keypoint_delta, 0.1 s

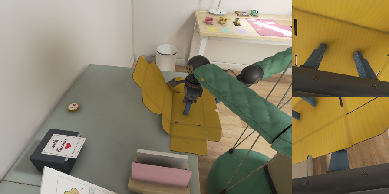R 343 592 647, -71 68 -19, 14 40 91, 0. L 192 563 590, -6 100 1, 14 0 99, 64. Base. Camera 1328, 1 65 76, 100 -2 0

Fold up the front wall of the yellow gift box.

R498464503499499497500502505 L501507499498500505497500496 B500500500
